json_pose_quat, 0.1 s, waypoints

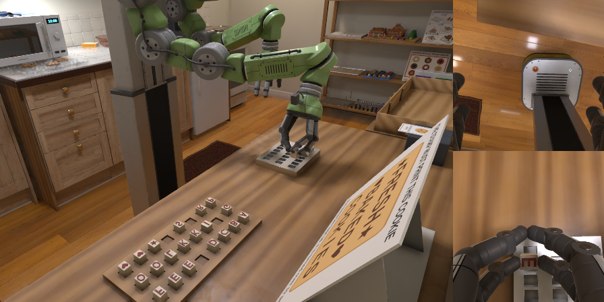R 562 -190 82, -7 -47 -88, -99 16 0, 0, tips 18 -7 146, 18 6 146, -18 17 147, -18 -16 147. L 344 182 127, 0 0 -100, 0 -100 0, 126, tips 18 74 147, 18 -74 147, -18 -74 147, -18 74 147. Base. Camera 773 -978 486, -42 78 -46, 89 46 -2
{"right": {"position": [0.562, -0.190, 0.082], "rotation": [0.186, 0.627, -0.740, 0.160], "gripper": 0.000, "thumb": [0.018, -0.007, 0.146], "index": [0.018, 0.006, 0.146], "middle": [-0.018, 0.017, 0.147], "ring": [-0.018, -0.016, 0.147]}, "left": {"position": [0.344, 0.182, 0.127], "rotation": [0.000, -1.000, 0.000, 0.001], "gripper": 0.126, "thumb": [0.018, 0.074, 0.147], "index": [0.018, -0.074, 0.147], "middle": [-0.018, -0.074, 0.147], "ring": [-0.018, 0.074, 0.147]}, "base": [0.000, 0.000, 0.000]}

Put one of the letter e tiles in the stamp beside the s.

{"right": {"position": [0.569, -0.134, 0.072], "rotation": [0.182, 0.628, -0.740, 0.156], "gripper": 0.001, "thumb": [0.018, -0.005, 0.145], "index": [0.018, 0.002, 0.145], "middle": [-0.018, 0.012, 0.145], "ring": [-0.018, -0.012, 0.145]}, "left": {"rotation": [0.000, -1.000, 0.000, 0.000]}}
